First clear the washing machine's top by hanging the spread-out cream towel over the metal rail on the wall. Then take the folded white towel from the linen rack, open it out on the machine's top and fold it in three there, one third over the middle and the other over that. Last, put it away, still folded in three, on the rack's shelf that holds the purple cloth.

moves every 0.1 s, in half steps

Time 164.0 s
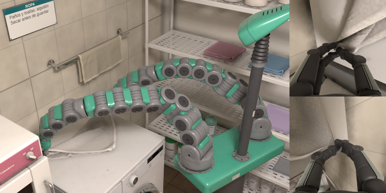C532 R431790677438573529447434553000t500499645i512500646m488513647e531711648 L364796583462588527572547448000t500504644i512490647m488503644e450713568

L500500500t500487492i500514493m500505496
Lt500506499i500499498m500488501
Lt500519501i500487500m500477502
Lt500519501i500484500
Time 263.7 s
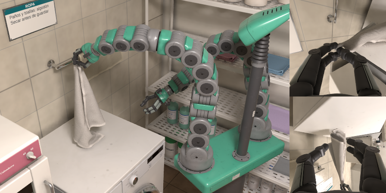C532 R497770645418550472533500406046t500468645i512531647m488531647e585681651 L418683612430558542549582471000t500505644i512492647m488504644e529644569

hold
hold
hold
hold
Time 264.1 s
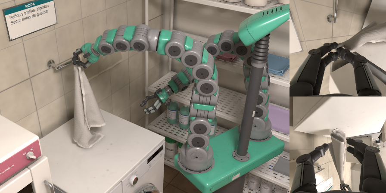C532 R497770645418550472533500406046t500468645i512531647m488531647e585681651 L418683612430558542549582471000t500505644i512492647m488504644e529644569

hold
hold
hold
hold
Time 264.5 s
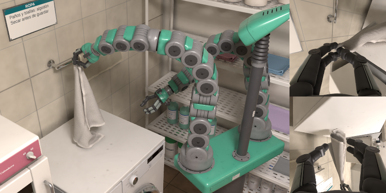C532 R497770645418550472533500406046t500468645i512531647m488531647e585681651 L418683612430558542549582471000t500505644i512492647m488504644e529644569

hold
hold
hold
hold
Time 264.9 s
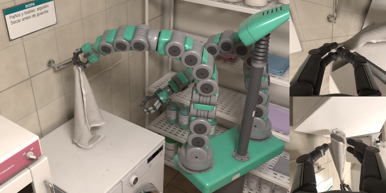C532 R497770645418550472533500406046t500468645i512531647m488531647e585681651 L418683612430558542549582471000t500505644i512492647m488504644e529644569

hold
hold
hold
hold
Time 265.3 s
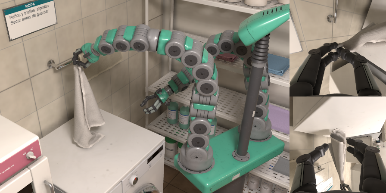C532 R497770645418550472533500406046t500468645i512531647m488531647e585681651 L418683612430558542549582471000t500505644i512492647m488504644e529644569

R495494504499496503500e499500517 L508482499503510503500
R489488510499494504500e500500530 L516464497506520504500
R486484515498494505500e498500530 L519458494506526506500
R486484515498494505500 L519460494507526508500
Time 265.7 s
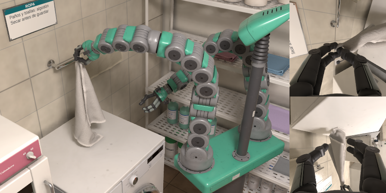C532 R496768647418548468536500407046t500468645i512531647m488531647e585681656 L421676612434554552543584468000t500505644i512492647m488504644e529644560

R486484513498492505500 L517462494510524509500
R487484513498492505500 L520462495510524509500e494510451
R487484513498494505500 L520464495507524508500e490510459
R488486515497494503500 L517464494507526508500
